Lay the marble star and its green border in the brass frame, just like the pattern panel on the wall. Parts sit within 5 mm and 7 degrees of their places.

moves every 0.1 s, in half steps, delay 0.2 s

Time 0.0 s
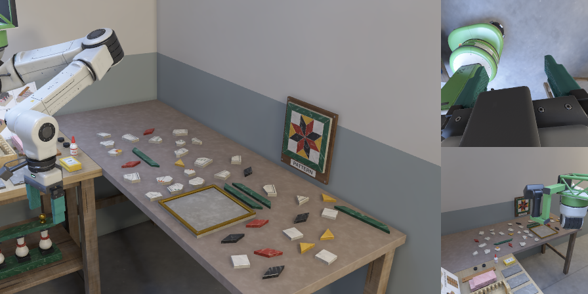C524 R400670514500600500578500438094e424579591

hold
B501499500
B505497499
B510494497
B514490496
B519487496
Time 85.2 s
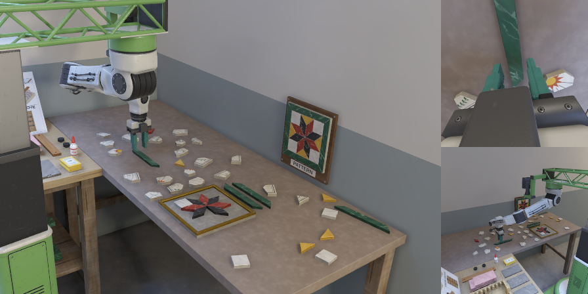C524 R425719734500600500421500438040e376625678

R526516463500506500500
R517518477
R506516492
R502510500
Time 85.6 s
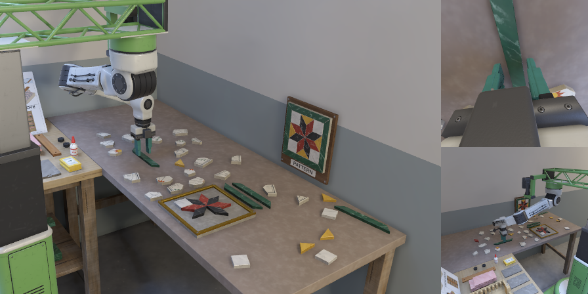C524 R431723727500600501420500441040e376627677

R502506502500500500460
R502504500
R498502498
hold
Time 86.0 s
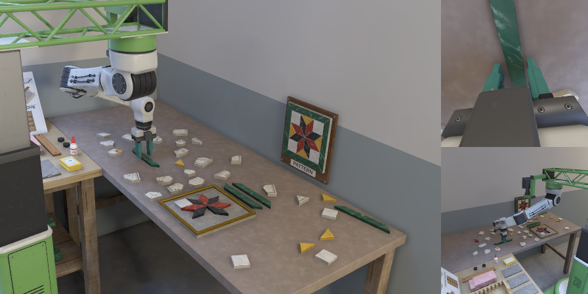C524 R431725727500600500420500441040e376628677

hold
hold
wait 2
R500480498e496480502
R502460494500496500500
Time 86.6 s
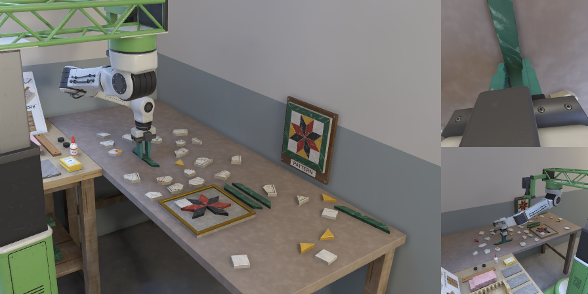C524 R431725727500600501420500441026e376629677

R511448485500486500500
R522448469498476500500
R531458452500468500500
R539472438500466500500
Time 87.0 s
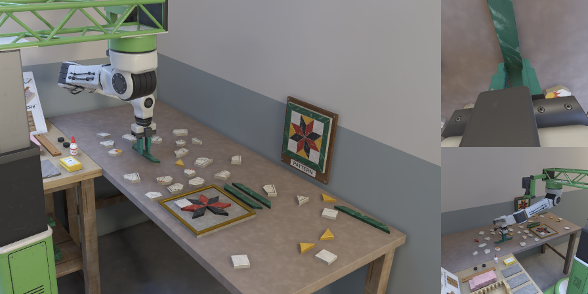C524 R432718725500600501422500437026e375624677

R544484432500464500500e500496500
R546492430498464500500e504500504
R546498430498464500500
R546498428500466500500
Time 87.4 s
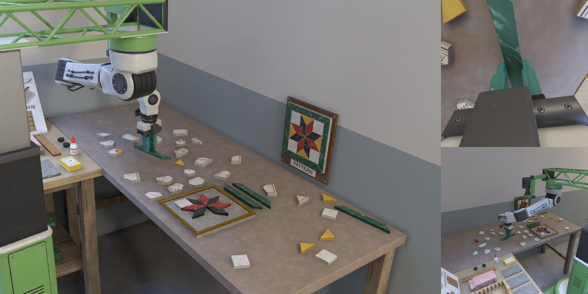C524 R439712713500600501440501420026e373621675

R546498428500464500500
R548498428500464498500
R548500430500464500500
R546498430498464500500
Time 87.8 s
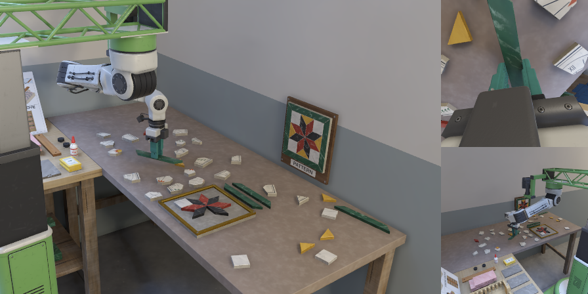C524 R450712696500600501466501406026e375626676

R546498430498464500500
R546498430500464500500
R546500428500466500500
R546500428500466500500
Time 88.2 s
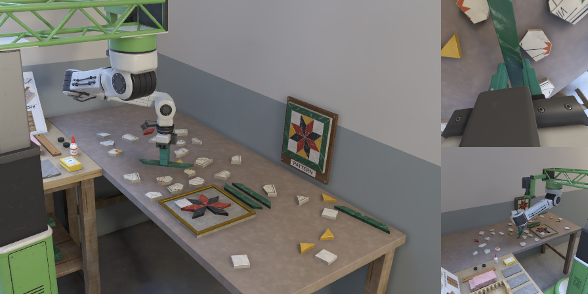C524 R460711681500600500492500400026e381636678

R546498428498464500500
R546498430498464500500
R546500430500464500500
R548504428500464500500
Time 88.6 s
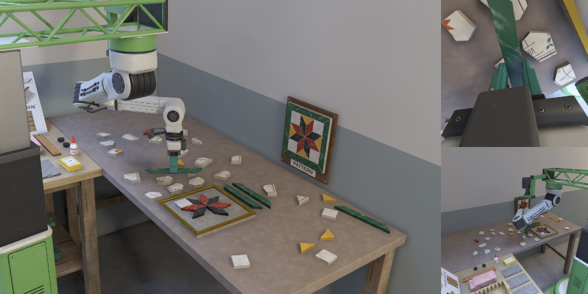C524 R470712666500600500518500402026e390648680

R546506428500466500500
R544510432500466500500e568556498
R539514440500468500500e567528514
R533518452500474500500e561510521
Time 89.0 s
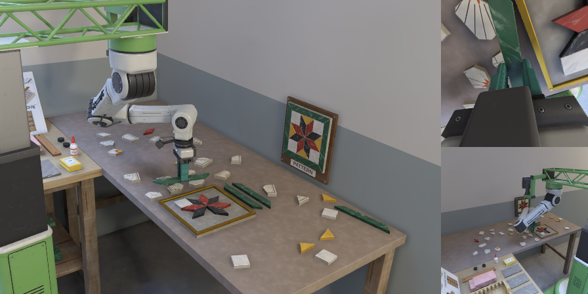C524 R479712653500600500540500408026e400660678

R522518465500480500500e542510510
R513516477500486500500e520516497
R507508488e506512494
Re500504498
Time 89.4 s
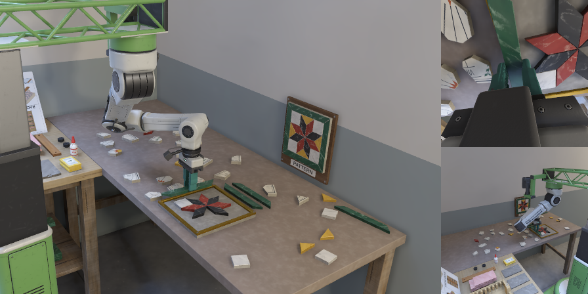C524 R486717642499600500558501419026e413665680

hold
hold
R500502500
R500504500500498500500
R500506500
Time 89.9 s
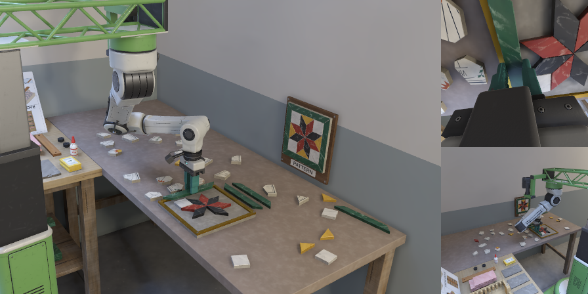C524 R486718641500600500560500420026e414666680

R500506500
R500508500
R500508500
R498508500
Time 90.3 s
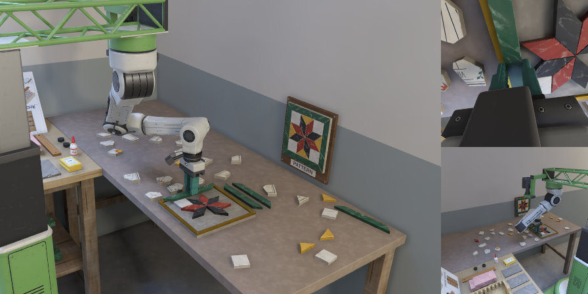C524 R487720641500600500560500420026e413666680

R498510500
R500508502
R500504502
hold
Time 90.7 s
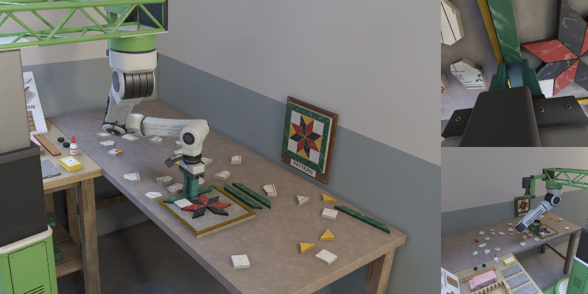C524 R486722641500600500560500420026e413666679

hold
R500498500
hold
hold
hold
R500500500500500500510
R500500500500500500506
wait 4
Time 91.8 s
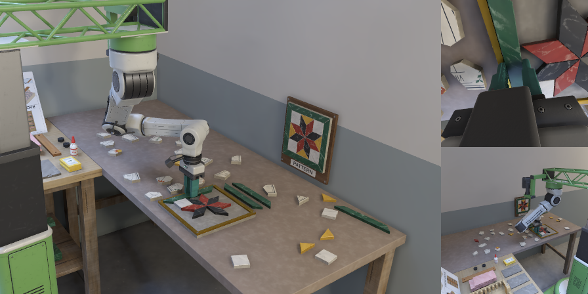C524 R486722642500600500560500420030e413666679

R500492500
R500476504
R499462518500496500515
R502458544500492500500
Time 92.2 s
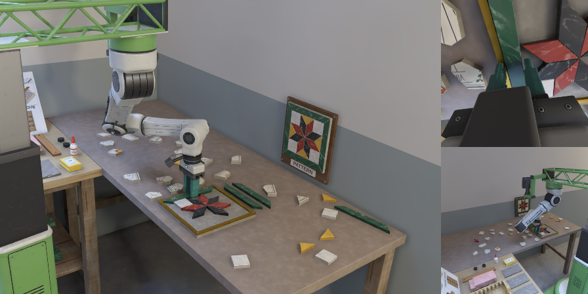C524 R486721642500600500560500420032e413666679

R504464568500490500500
R505476588500490500500
R505488600500488500500
R506496604500486500500
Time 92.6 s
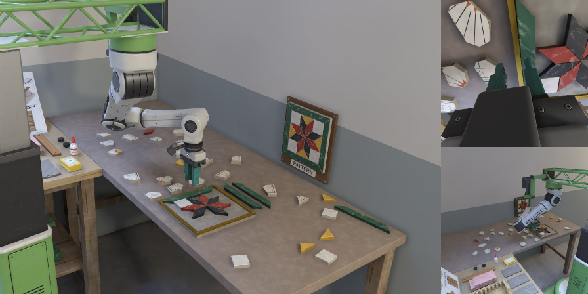C524 R487712655500600500565500424040e409661682

R507498602500488498500
R507498602500488498500
R507500602500488500500
R509500603502488500500
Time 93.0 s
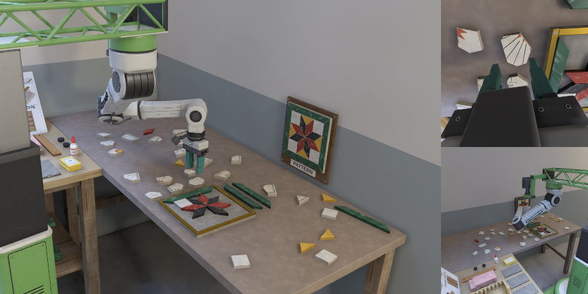C524 R488712674500600499571499430047e406657684

R506500604502486500500
R504498604502486500500
R507500602500488500500e517478521
R507500602500488498500
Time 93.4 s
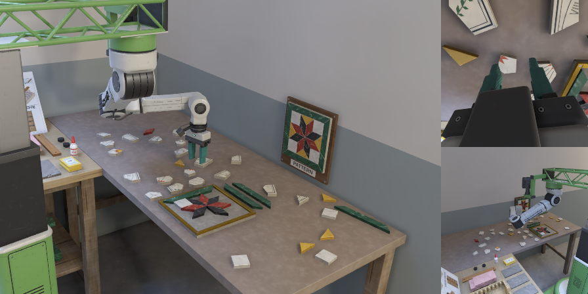C524 R490712699500600500579500438047e408653688

R507498602502488498500
R507498602502488500500
R507500602502486500500
R507500602502486500500
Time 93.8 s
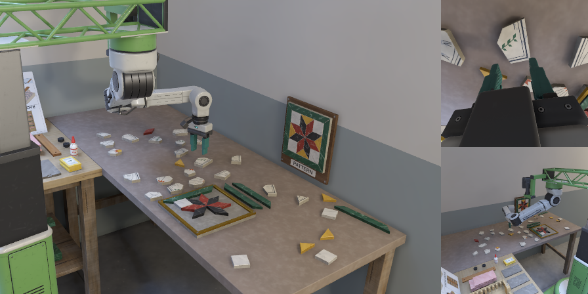C524 R491712719500600499583499444047e412649691

R507500602502488500500e549474525
R507500602502488500500
R507502598502488500500
R507504587502490500500
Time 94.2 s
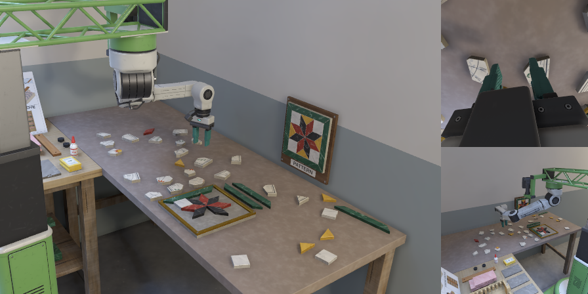C524 R492712743500600499589500454047e425644697

R504506570502492500500
R503508552502492500500
R502506532
R501504514
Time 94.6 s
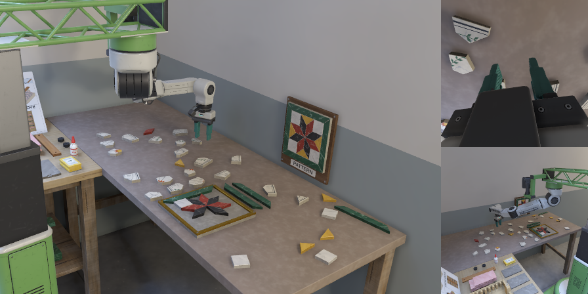C524 R493713758500600499591499459047e435641700

hold
hold
R500500500
hold
hold
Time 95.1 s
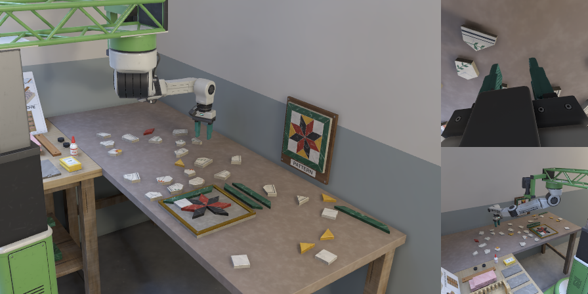C524 R493714761500600500592500460047e439640700

B501501503
B505503514
B510507530
B514512545
B517515555
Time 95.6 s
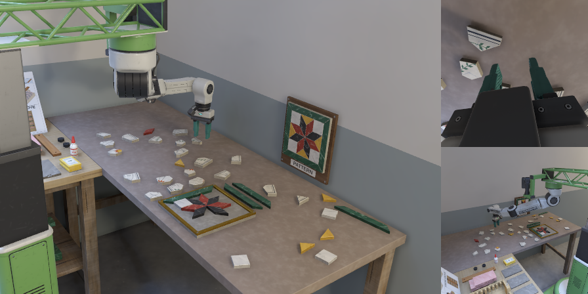C524 R490713764500600500593500462047e437640703

B519515560
B519515559
B517513552
B512510540
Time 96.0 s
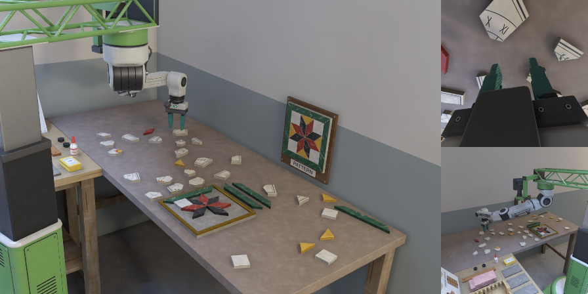C524 R456714788500600500597500477047e414640719

B507506523
hold
hold
hold
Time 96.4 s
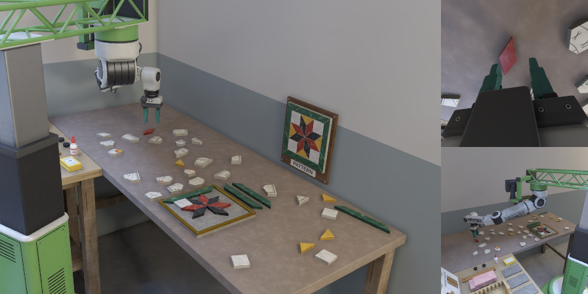C524 R429714802500600500599500489047e395640729

hold
hold
R497516497 B500500500
R491532495500502500500
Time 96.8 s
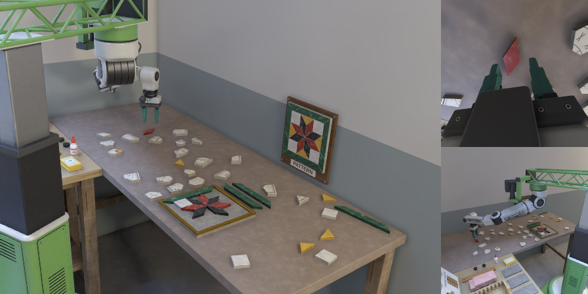C524 R428714803500600500599500489047e394640729

R490542492
R492538493
R495530496500502500500
R498518499
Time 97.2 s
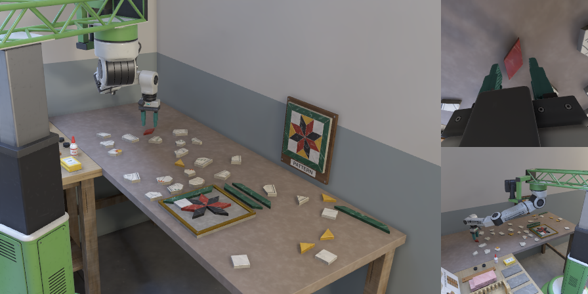C524 R426719802500600500599500489047e395643728

R498510499
R496508500500500500460
R498504499500500500460
R504502500500500500460
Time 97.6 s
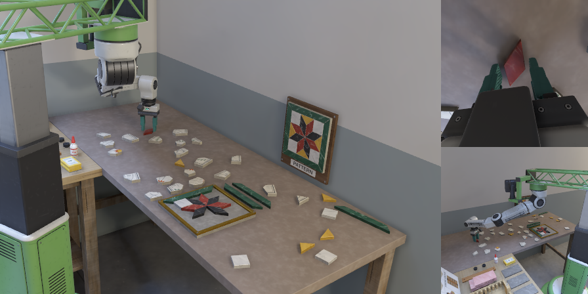C524 R426724802500600500599500488047e396645727

hold
R503498499500500500460
R500498500502500501466
hold
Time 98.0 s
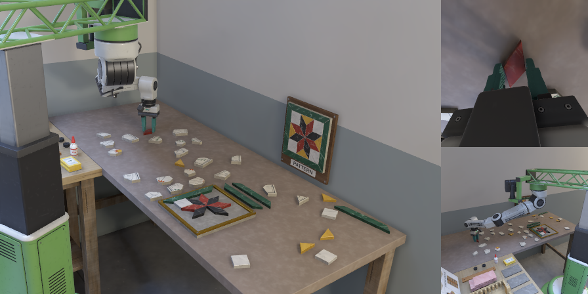C524 R426725802500600500599500488034e396645727

R500500500500500500500
hold
hold
R501478498
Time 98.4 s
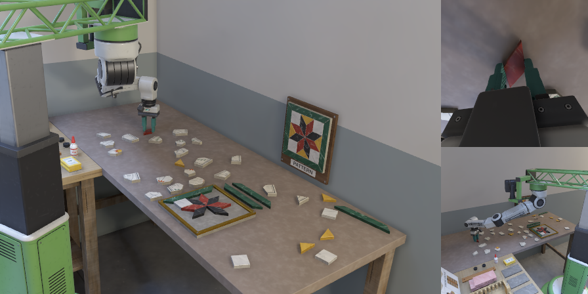C524 R426725802500600500599500488033e396645727

R503456493500504500500
R510442472500514500500
R521444448500524500500e441490480
R531458422498532499500e440498473
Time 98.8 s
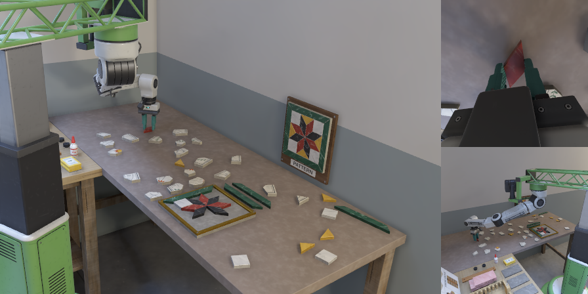C524 R426721801500600500599500487033e394644727

R537476405498534499500e445510469
R541492396498536499500e455520466
R542498394497536501500e464518470
R544500395497536501500e473516475
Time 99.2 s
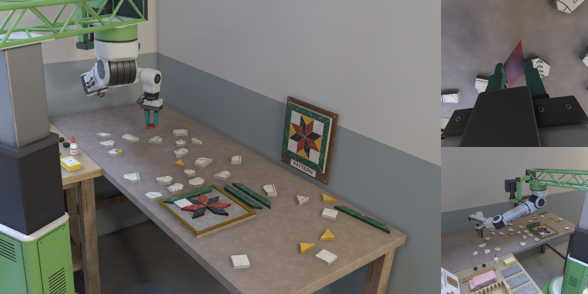C524 R433712784500600501593501463033e379645720

R544502395498536499500e479516477
R543500396498536499500e484514481
R543500396498536499500e488512485
R544500395498536499500e495510490
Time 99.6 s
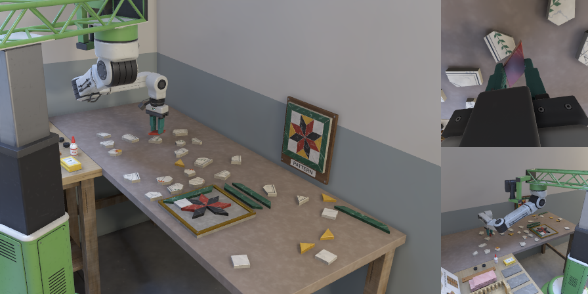C524 R442712762500600501580501440033e373648714

R544500395498536499500
R543500396498536499500
R543500396499536502500
R541500396499536502500
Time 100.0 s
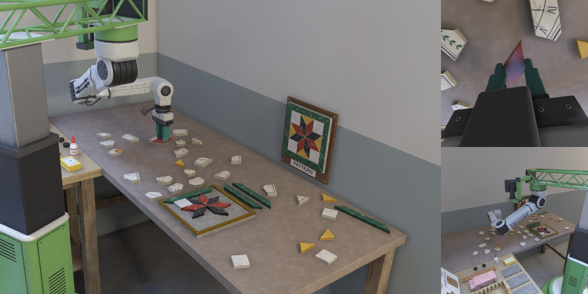C524 R451712739500600501562500421033e373651713

R543500396498536499500
R543500396498536499500
R543500396500536500500
R544500395500536500500e554512522
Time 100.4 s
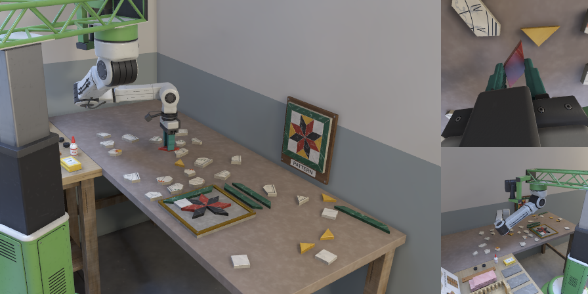C524 R459712720500600500542500409033e377653714

R541500396500536500500
R540498398498536499500
R543498396498536499500
R543500396500536500500
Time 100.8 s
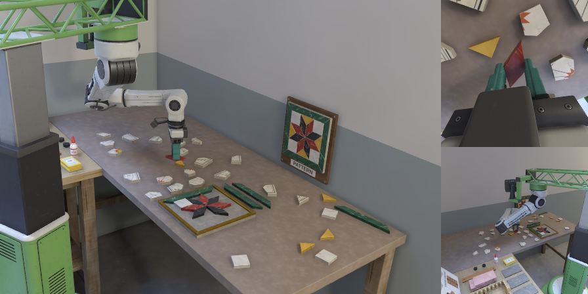C524 R468712698500600501516501401033e388656718

R543500396500536500500e611516518
R540500398500536500500e623504518
R542498398500536500500e636496514
R543498396498536499500e641496499
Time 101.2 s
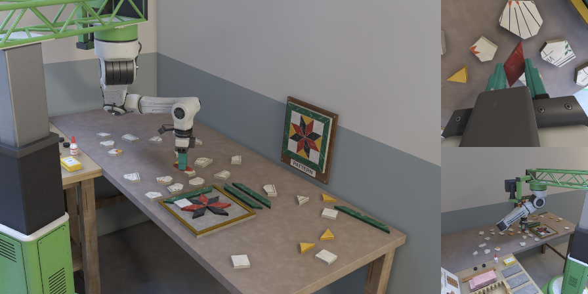C524 R477712676500600501490501401033e408661721

R543498396498536499500e634508477
R541500396498536499500e635504465
R541500396500534500500e638494457
R543500396500534500500e628498443
